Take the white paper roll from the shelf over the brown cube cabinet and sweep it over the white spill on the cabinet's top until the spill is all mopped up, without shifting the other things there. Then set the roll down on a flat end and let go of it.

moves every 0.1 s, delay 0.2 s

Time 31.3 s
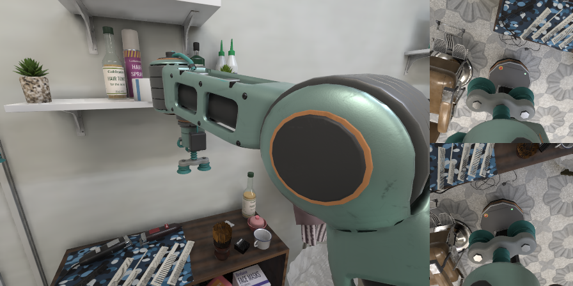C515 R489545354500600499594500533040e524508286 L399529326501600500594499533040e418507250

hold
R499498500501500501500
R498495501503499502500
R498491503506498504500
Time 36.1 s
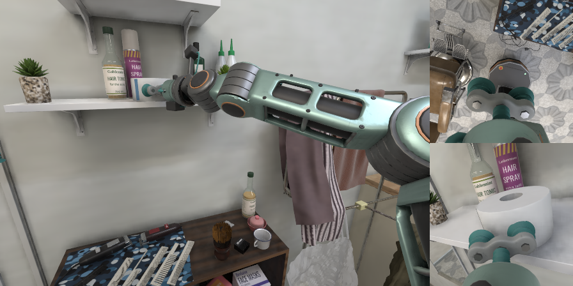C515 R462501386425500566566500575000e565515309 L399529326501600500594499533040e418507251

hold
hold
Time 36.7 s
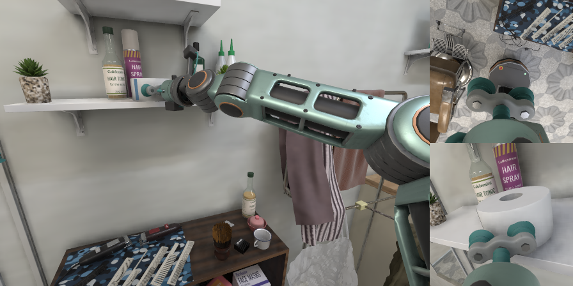C515 R461501386425500566566500575000e565515309 L399529326501600500594499533040e417507250

R509489478
R514489470
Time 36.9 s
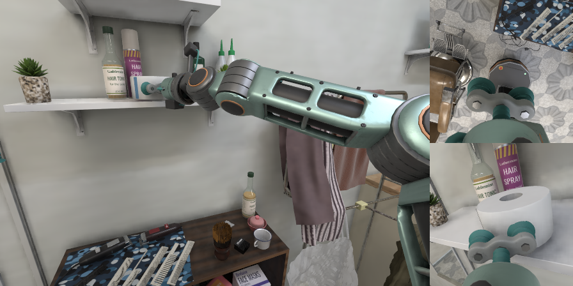C515 R462499383425500566566500575000e566514307 L399529326501600499594499533040e418507250

R519493462
R522495455e535496481
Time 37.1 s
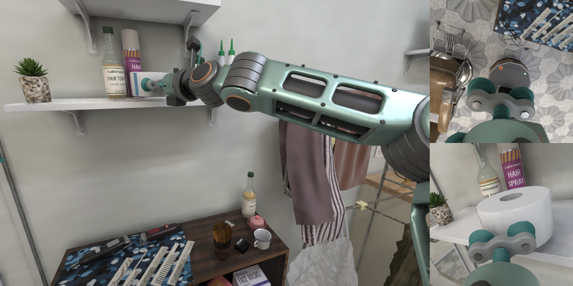C515 R466497377425500566566500575000e571512303 L399529326501600500594499533040e418507250

R524497453499497500500e536502486
R525502458497498501500e535511497
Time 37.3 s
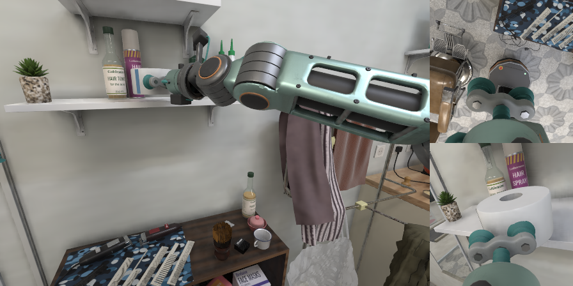C515 R470496367425500566566500575000e578510298 L399529326501600500594499533040e417507251

R525515478492502504500e529519512
R526527498488506507500e523521516
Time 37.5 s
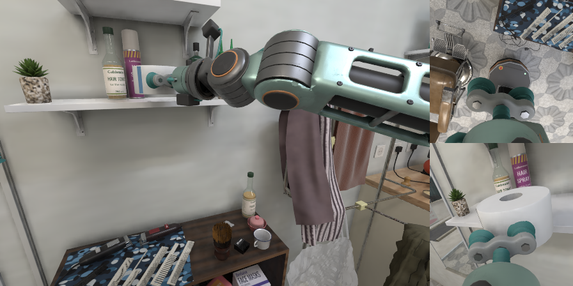C515 R476496357425500567567502575000e585512297 L399529326501600500594499533040e417507251

R525534509487507508500e519517511
R524534512486507509500e517514506
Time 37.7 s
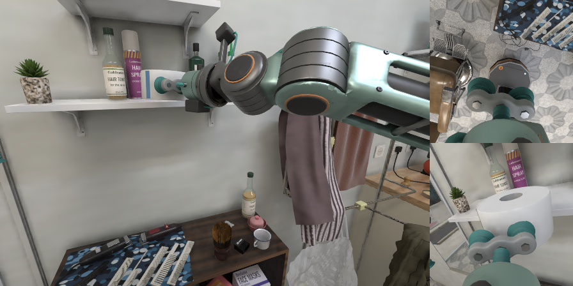C515 R482501356430502571571511570000e590516300 L399529326501600500594499533040e417507251

R524534511486507509500e516513505
R524533510487507509500e515513505
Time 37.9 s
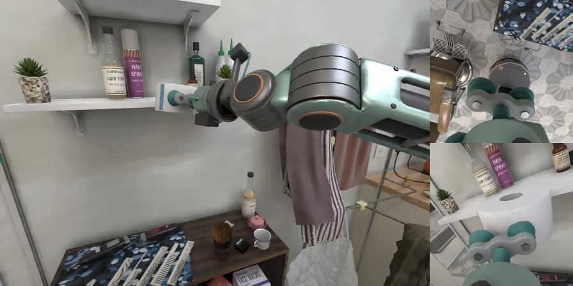C515 R488509358435505576574523563000e594518300 L399529326501600499594499533040e417507250

R525533510487507509500e514513505
R524534511487507509500e512513505
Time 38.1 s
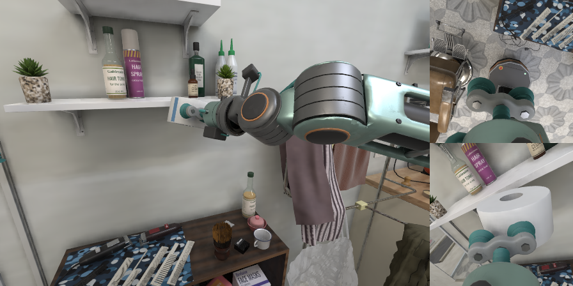C515 R493516360440508579577534554000e596520301 L399529326501600500594499533040e417507251

R523531513487508509500e510511505
R520527515487508509500e508510506
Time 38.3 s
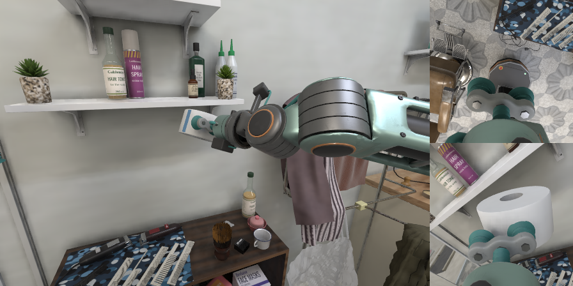C515 R499524362445513583578545545000e599522301 L399529326501600500594499533040e417507251

R516522518487507510500e504509507
R514519520488507510500e501508507
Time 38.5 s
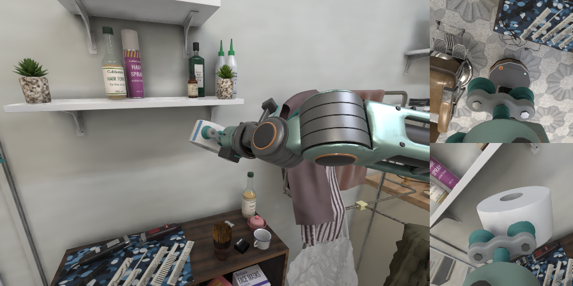C515 R504530366451519585577554533000e600524302 L399529326501600500594499533040e417507250

R513517522488508509500e500507508
R513516522488508509500e499508509
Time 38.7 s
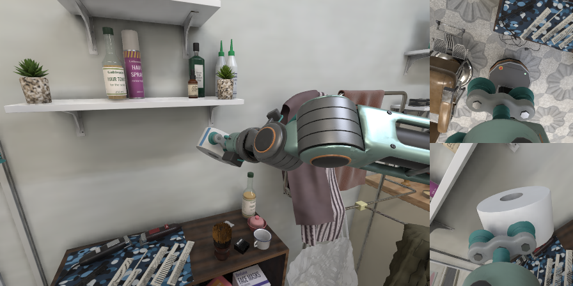C515 R507535370455524586575562521000e600525304 L399529326501600500594499533040e418507251

R513517522489508510500
R513517522489508510500
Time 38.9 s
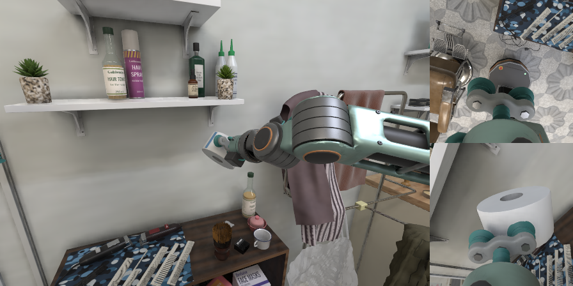C515 R510538375460531586572568509000e599526305 L399529326501600500594499533040e418507250

R514517521489508510500
R514516521489508510500
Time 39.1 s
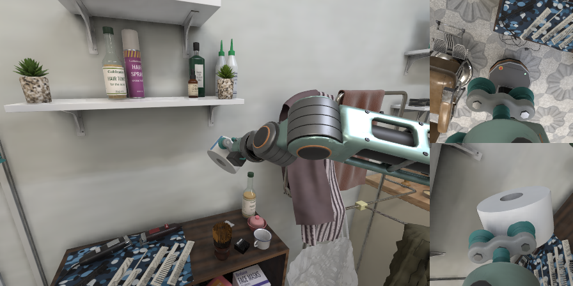C515 R513542380464537586568574496000e598527307 L399529326501600500594499533040e418507251

R513516522489508510500
R513517523489509510500
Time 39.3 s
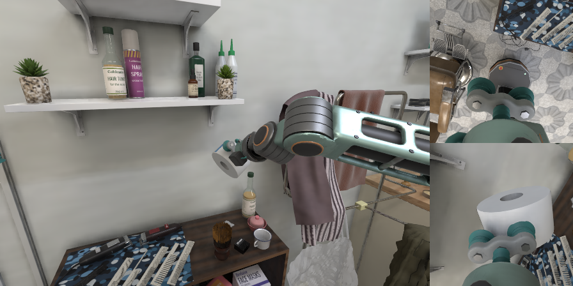C515 R516546385468543584562577484000e597528309 L399529326501600500594499533040e418507251

R512519526489509510500
R509520530489508510500
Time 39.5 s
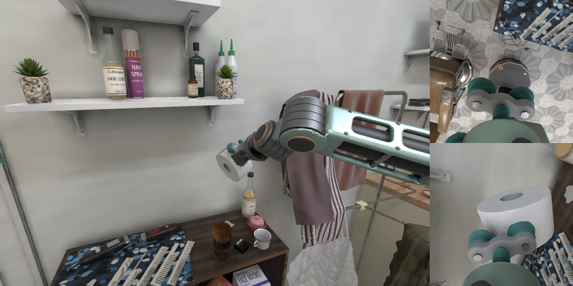C515 R519550390471550582555579471000e596529311 L399529326501600500594499533040e417507251

R506522538490508509500
R503524545490509509500
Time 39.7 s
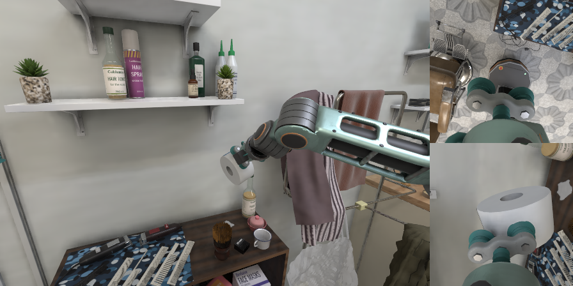C515 R521555396473556578547579459000e594531314 L399529326501600500594499533040e418507251

R501525547490509509500
R501523544491508509500
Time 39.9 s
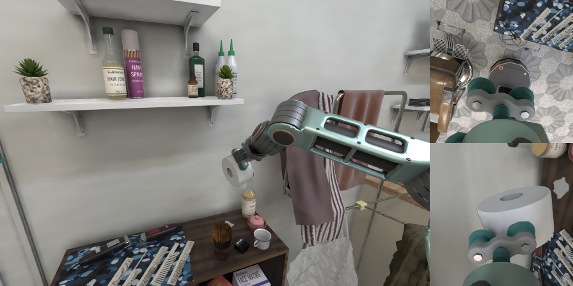C515 R522560406475563574538576448000e588533319 L399529326501600500594499533040e417507251

R501518536494507507500
R501512525497505505500
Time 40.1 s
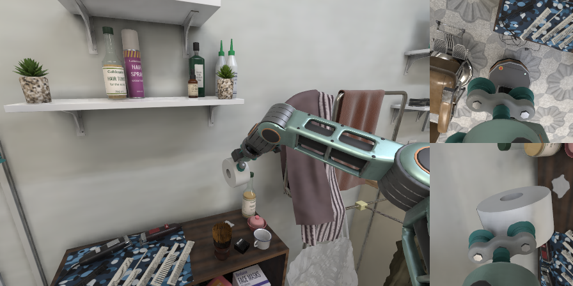C515 R523566416476568569530573438000e581535323 L399529326501600500594499533040e418507250

R501505512
hold
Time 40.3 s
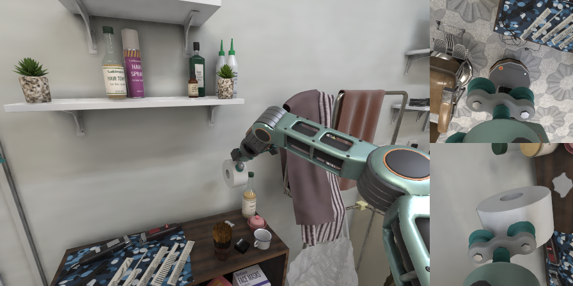C515 R523569422476571566525570434000e576537326 L399529326501600500594499533040e418507250

R500499500503500501500
R500499500504500502500
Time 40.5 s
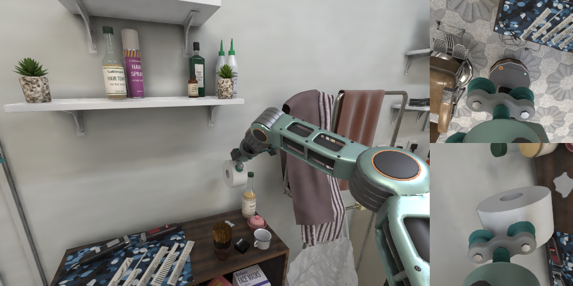C515 R523569423476571566524571433000e575537327 L399529326501600500594499533040e418507250

hold
R500499501504501501500
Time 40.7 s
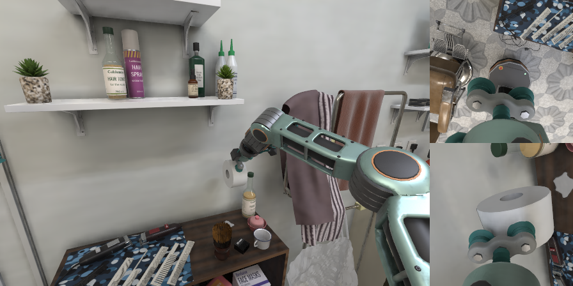C515 R523569423476570567524571434000e576538327 L399529326501600500594499533040e418507251

hold
hold
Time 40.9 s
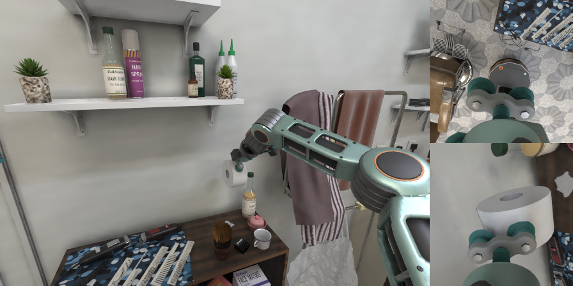C515 R523569423476570568523572435000e576538327 L399529326501600500594499533040e417507250

hold
R500500500
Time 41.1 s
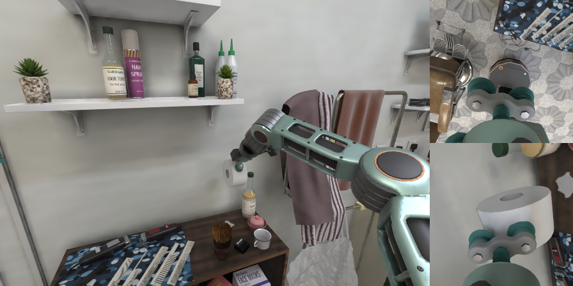C515 R523569423476569568523572435000e576538327 L399529326501600500594499533040e418507251

R500500501
hold
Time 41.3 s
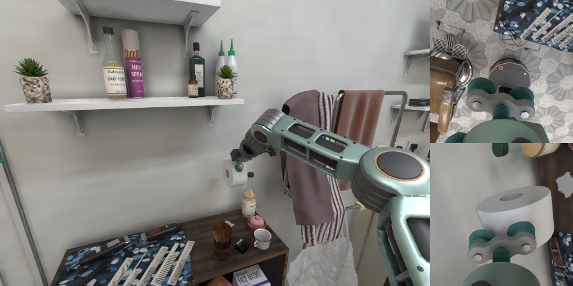C515 R523569423476569568523572435000e576538327 L399529326501600500594499533040e418507251

R500499501503500501500
hold
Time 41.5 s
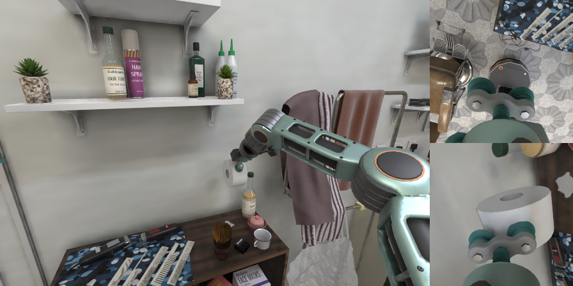C515 R523569423476569568523572435000e576538327 L399529326501600500594499533040e417507251

hold
R500509499
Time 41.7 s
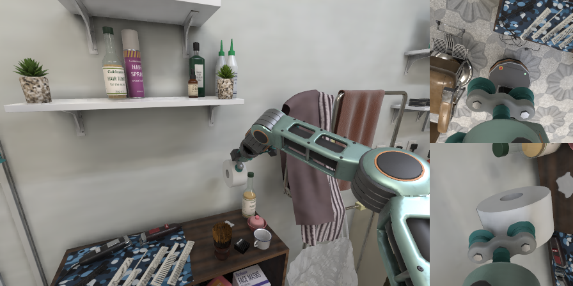C515 R523569423476569568523572435000e576538327 L399529326501600500594499533040e418507251

R500521497502500501500
R500533496
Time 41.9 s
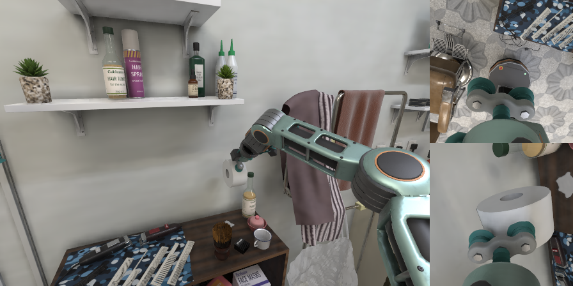C515 R523571423476569568523572435000e577538327 L399529326501600500594499533040e418507251

R500541495502500501500
R500546494501500501500
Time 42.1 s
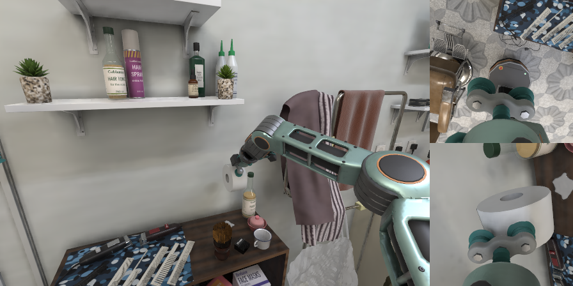C515 R523578422476569568523572435000e580541328 L399529326501600500594499533040e418507251

R500545494
R500545494
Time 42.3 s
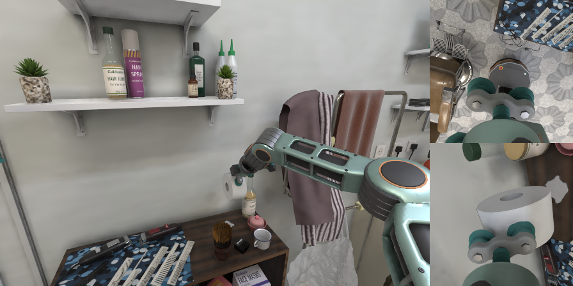C515 R523588420476570567523571434000e583545329 L399529326501600500594499533040e417507251

R500545494502499501500
R501540496
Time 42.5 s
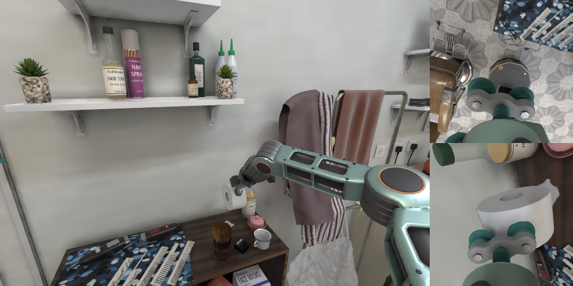C515 R523598419477570567523571434000e585549330 L399529326501600500594499533040e418507251

R501535498502500501500
R501530498
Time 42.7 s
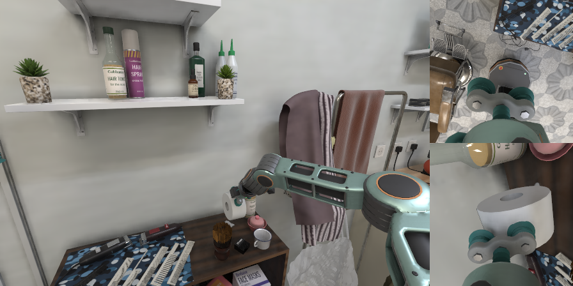C515 R523607418476570567524571434000e586553331 L399529326501600500594499533040e417507251

R501524498
R500517499
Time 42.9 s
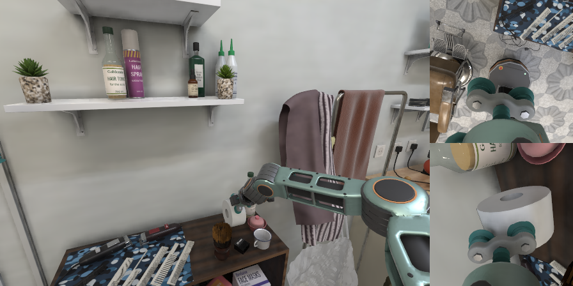C515 R523614417476571566523571433000e587556332 L399529326501600500594499533040e417507250

R500512499
R500505500
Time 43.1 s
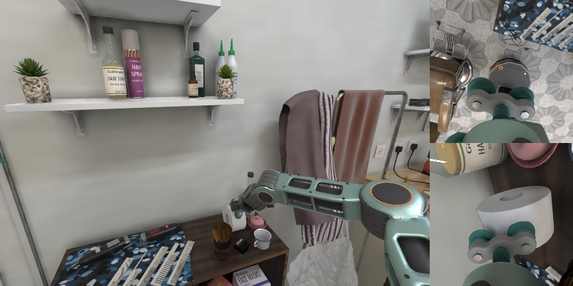C515 R523619417476571566523571433000e587558333 L399529326501600500594499533040e418507250

hold
hold
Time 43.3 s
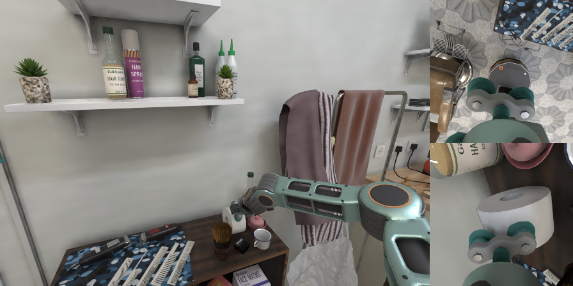C515 R523620417476571567523571433000e587558333 L399529326501600500594499533040e418507250

R500500500
R500502500
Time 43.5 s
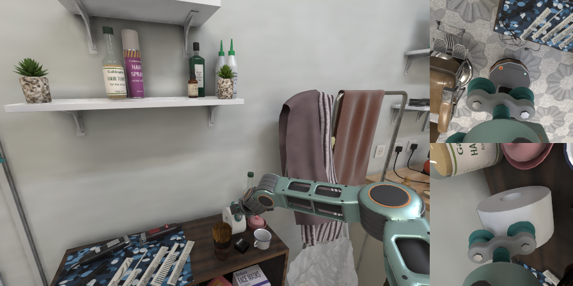C515 R523620417476571566523571433000e587558333 L399529326501600500594499533040e418507251

R500504501
R498504506
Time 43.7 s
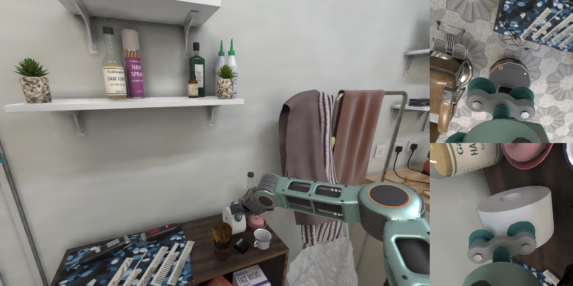C515 R523620417476571567523571433000e587558333 L399529326501600500594499533040e418507251

R495503512
R493502517503500500500
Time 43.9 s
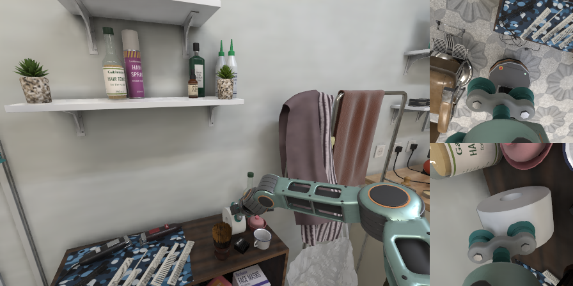C514 R523621418476571566523571433000e586559334 L399529326501600500594499533040e417507251

R493501519
R494501518
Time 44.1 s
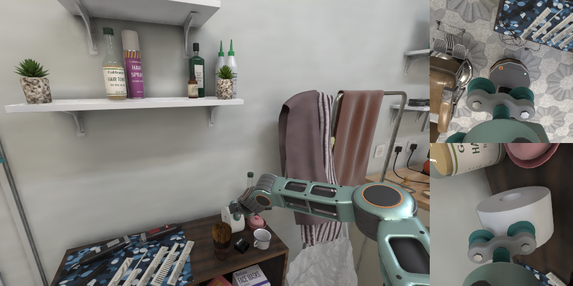C515 R522621421476571566523571433000e583559335 L399529326501600500594499533040e418507251

R494501517
R494501517
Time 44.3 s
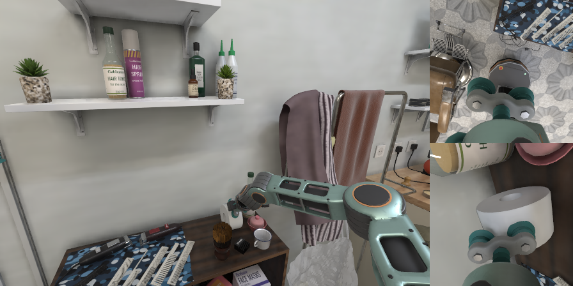C515 R520621425476571566524571433000e580560336 L399529326501600500594499533040e418507251

R493501517
R492501514
